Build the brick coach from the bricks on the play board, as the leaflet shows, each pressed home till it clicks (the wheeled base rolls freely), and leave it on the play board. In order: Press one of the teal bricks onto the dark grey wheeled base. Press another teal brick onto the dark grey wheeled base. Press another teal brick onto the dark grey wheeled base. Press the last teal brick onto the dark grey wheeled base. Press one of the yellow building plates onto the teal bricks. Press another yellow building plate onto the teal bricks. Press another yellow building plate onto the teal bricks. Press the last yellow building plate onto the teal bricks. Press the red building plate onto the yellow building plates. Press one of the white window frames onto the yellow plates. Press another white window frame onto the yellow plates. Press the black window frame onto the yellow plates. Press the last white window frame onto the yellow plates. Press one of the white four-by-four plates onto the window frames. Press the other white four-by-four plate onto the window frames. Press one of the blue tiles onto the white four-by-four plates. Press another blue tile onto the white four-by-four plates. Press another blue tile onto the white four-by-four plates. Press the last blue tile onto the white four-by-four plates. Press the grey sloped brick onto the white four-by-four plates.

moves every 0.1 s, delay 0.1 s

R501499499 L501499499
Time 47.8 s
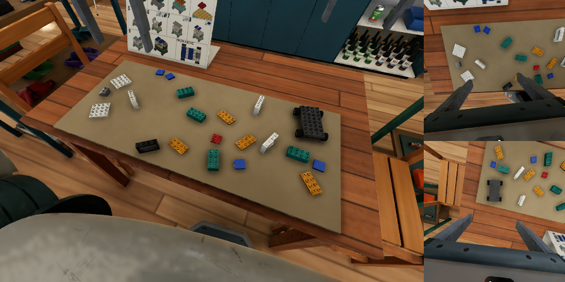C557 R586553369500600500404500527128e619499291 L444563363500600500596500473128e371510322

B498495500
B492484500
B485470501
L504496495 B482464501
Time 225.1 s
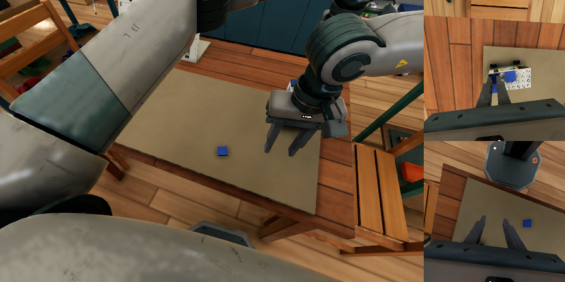C557 R542602308500600500402500517050e625525298 L575596368500600500483500401013e494528343

L499511499
L499513499
L499512499
R500500500 L499510500
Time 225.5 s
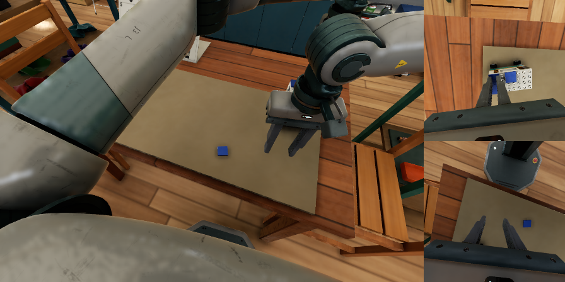C557 R542602308500600500402500517050e626525299 L576597368500600500483500401013e494529344

L499502500
L499495500
L499493499
hold
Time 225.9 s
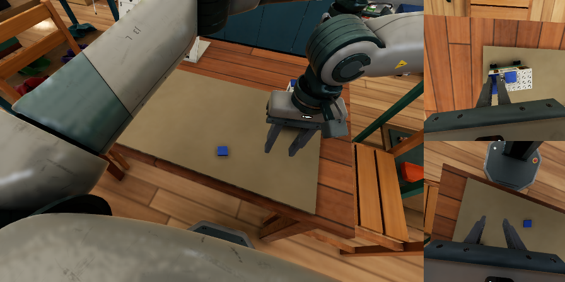C557 R542602308500600500402500517050e625525298 L576597368500600500483500401013e494529343

L498494498
hold
hold
hold
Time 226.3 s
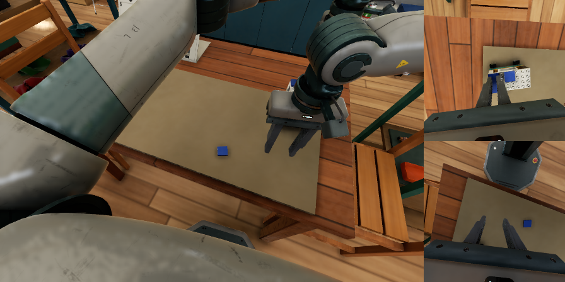C557 R542602308500600500402500517050e625525298 L575596368500600500483500401013e494528343

R493502501500506500500 L497496500500500500519e499497499
R486506504500515500500 L491492500500500500537e494494502
R472513508500529500500 L476485503e477489509
R461519513500542500500 L457480506e457484516
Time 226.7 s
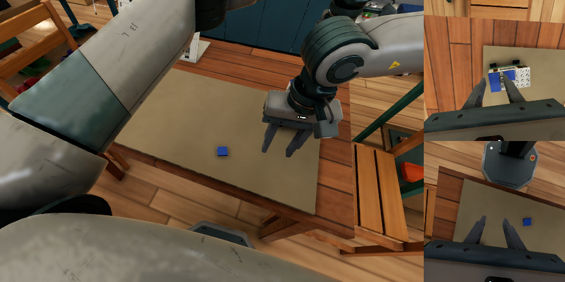C557 R539604309500600500405500530050e622525301 L573594368500600500483500402050e491527344

R451524517500552500500 L436478510
R446526518500558500500 L421480511
R444527518501560500500 L413486512e414489522
R445527518501560500500 L410492512e412492517
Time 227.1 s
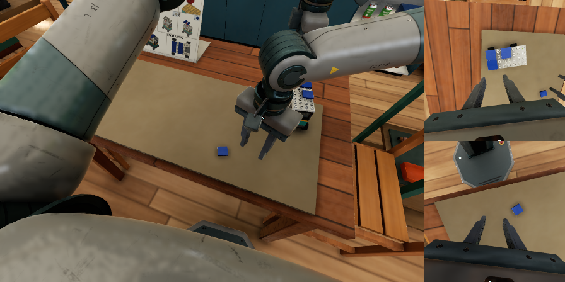C557 R525611314500600499432501573050e610527310 L555588371500600501483501401050e476522350

R450525516501555500500 L409497512499501500500
R457522514501547500500 L409500512
R470517509501533501500 L409505513e415508503
R482512505501520501500 L409509513e418509498
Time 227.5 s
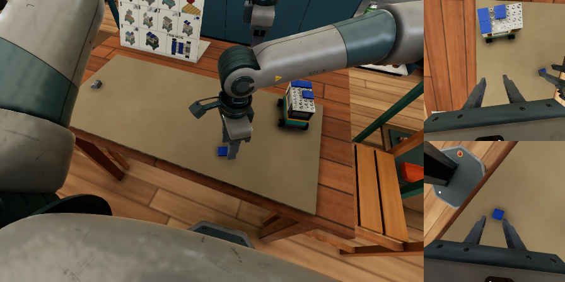C557 R509619319501600500489500599050e591533319 L523588376501600500482500402050e440520355

L410513512e420511493
L411515512e422512488
L411516512
L410516513500500501500
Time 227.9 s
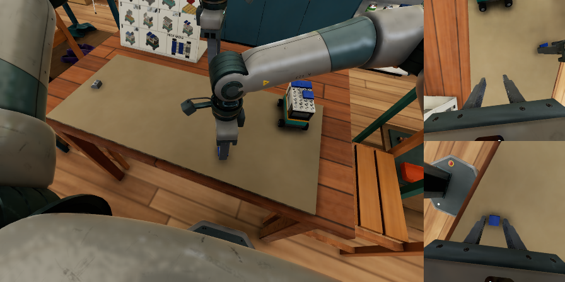C557 R507621320500600500497500600050e589535320 L494593381501600500482500402050e413524352

R500499499500500500500 L410516512
L410516512e433517473
R501499499 L411516512e437516470
L411516512e443516469
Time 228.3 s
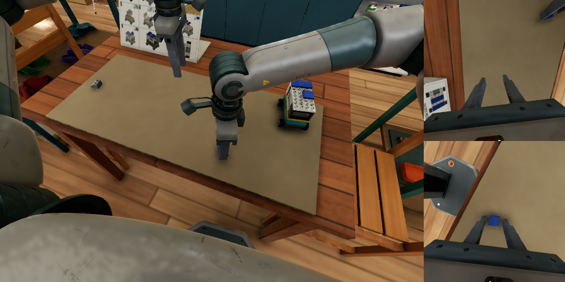C557 R507621320500600500497500600050e590535320 L465598386501600500482500402050e391529343

L411516513e446518467
L411516513e451518467
L410515513e456516467
L410515512e460516467
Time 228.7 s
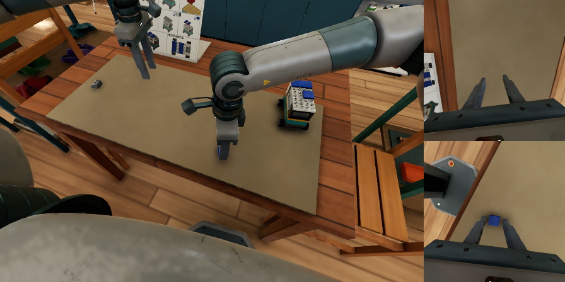C557 R507621320500600500497500600050e590535320 L436604390501600500482500402050e374535332

L410515512e465513468
L411516512501501501500
L411516513
L412516513
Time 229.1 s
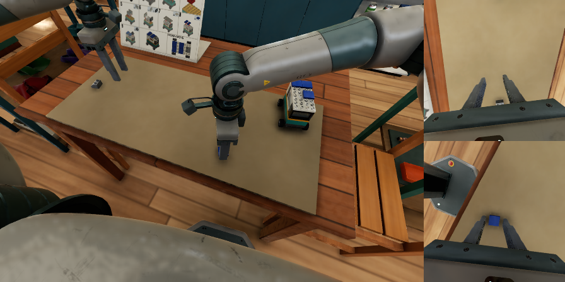C557 R508621320500600500497500600050e590534320 L408609395501600500481500402050e363539322

L419515511
L431515509
L453514506e496505496
L473513503e499502499
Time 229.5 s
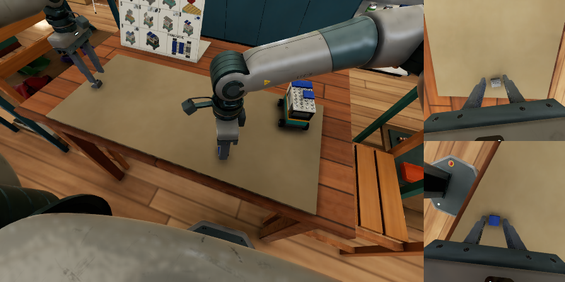C557 R508621320500600500497500600050e590534320 L386614398501600500481500402050e359542318

L489509501
L496505500
L499502499
hold
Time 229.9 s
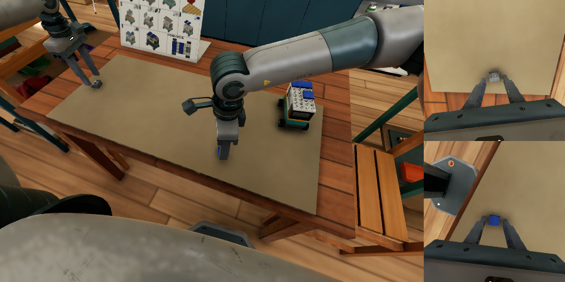C557 R508621320500600500497500600050e590535320 L381617399500600500481500402050e358543317

hold
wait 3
R502499499 L503498499
hold
L503498499
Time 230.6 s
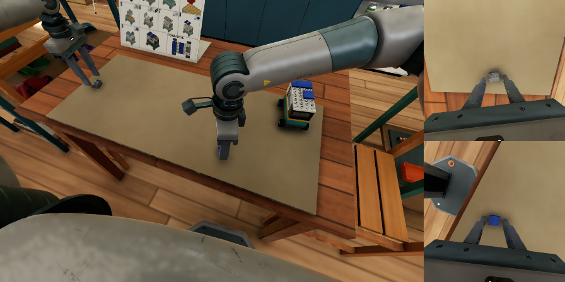C557 R508621320500600500497500600050e591535320 L381617399500600500481500402050e358543317

hold
hold
R501500499
R501504499
R501507499
